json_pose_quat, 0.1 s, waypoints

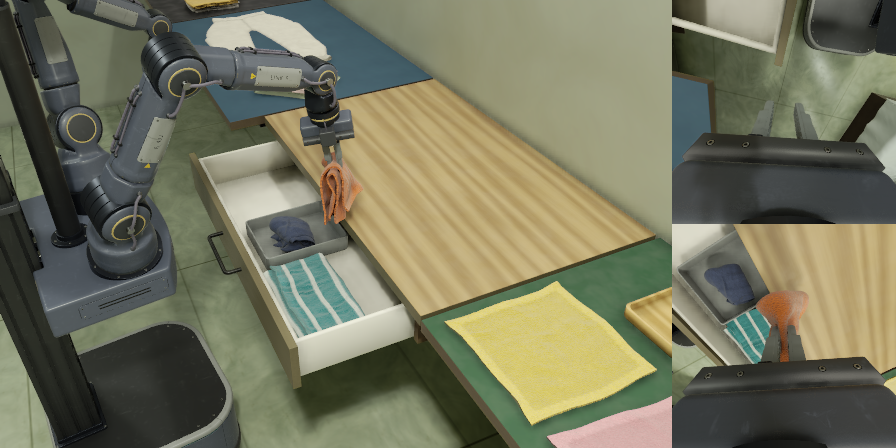R 536 -248 278, 17 2 -99, 87 -47 14, 10. L 339 325 249, 0 0 -100, -100 -6 0, 28. Base. Camera -71 -1370 1032, 38 71 -59, 87 -50 -4
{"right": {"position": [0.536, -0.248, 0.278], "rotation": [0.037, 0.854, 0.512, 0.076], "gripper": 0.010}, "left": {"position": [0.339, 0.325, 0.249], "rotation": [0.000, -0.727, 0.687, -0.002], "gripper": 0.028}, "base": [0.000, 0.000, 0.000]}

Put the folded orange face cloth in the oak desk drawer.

{"right": {"position": [0.495, -0.151, 0.275], "rotation": [0.030, 0.765, 0.642, 0.032], "gripper": 0.006}}
